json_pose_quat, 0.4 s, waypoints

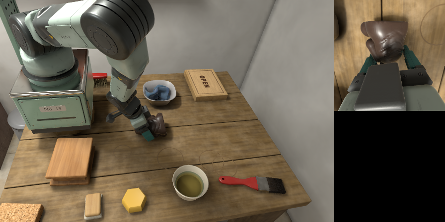R 298 -123 24, 38 10 -92, 18 -98 -3, 75. Camera 211 -693 692, 19 69 -70, 98 -19 9
{"arm": {"position": [0.298, -0.123, 0.024], "rotation": [0.032, -0.976, -0.084, -0.200], "gripper": 0.075}}

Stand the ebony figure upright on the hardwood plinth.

{"arm": {"position": [0.306, -0.123, 0.040], "rotation": [0.043, -0.993, -0.079, -0.071], "gripper": 0.068}}
